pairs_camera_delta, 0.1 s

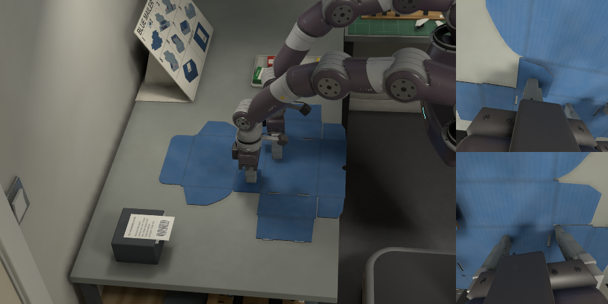R 138 -27 1924, 7 73 68, -3 -68 73, 94. L 64 70 1810, 6 73 68, 15 -68 72, 0. Base. Camera 1321, -7 -73 -68

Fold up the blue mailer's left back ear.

R: position x=+2 y=+9 z=+9 rotation rx=-0.2 ry=+0.1 rz=-0.2 grip=+1 | L: position x=+0 y=+6 z=+7 rotation rx=+0.2 ry=+0.0 rz=+0.1
